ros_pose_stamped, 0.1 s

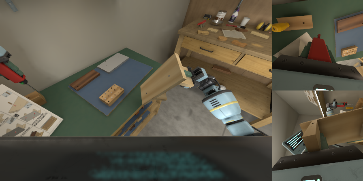R 435 -181 292, -15 89 43, 16 45 -88, 18. L 467 587 258, 2 -12 -99, 45 -88 12, 42. Base. Head 0 50. Camera 95 0 584, 64 0 -77, 0 -100 0
right_pose: {position: {x: 0.4349, y: -0.1807, z: 0.2920}, orientation: {x: -0.524, y: -0.109, z: -0.030, w: 0.844}}
right_gripper: {position: 0.0176}
left_pose: {position: {x: 0.4671, y: 0.5874, z: 0.2584}, orientation: {x: 0.970, y: 0.234, z: -0.004, w: 0.060}}
left_gripper: {position: 0.0418}
base: {forward: 0.0000, left: 0.0000, turn_left: 0.000}
head: {pan: -0.001, tilt: 0.873}

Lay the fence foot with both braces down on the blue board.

right_pose: {position: {x: 0.4344, y: -0.1806, z: 0.2937}, orientation: {x: -0.517, y: -0.109, z: -0.031, w: 0.848}}
right_gripper: {position: 0.0004}
left_pose: {position: {x: 0.4639, y: 0.6402, z: 0.2546}, orientation: {x: 0.944, y: 0.329, z: 0.000, w: 0.012}}
left_gripper: {position: 0.0318}
base: {forward: 0.0001, left: -0.0002, turn_left: 0.000}
